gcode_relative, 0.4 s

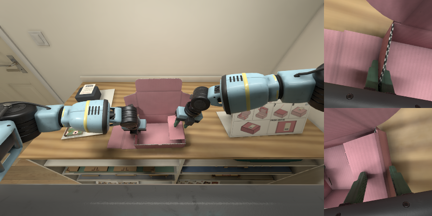R 461 -96 84, 11 24 -96, 5 -97 -24, 45. L 474 134 17, 32 0 -95, 0 -100 0, 3. Base. Head 0 46. Camera 110 0 569, 70 0 -72, 0 -100 0

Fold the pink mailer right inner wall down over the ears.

T1 G91 G1 X4.4 Y-3.9 Z-10.0 A-7.6 B-7.4 C-0.7 S45.2
T2 G91 G1 X0.0 Y0.0 Z0.0 A0.0 B0.0 C0.0 S4.6
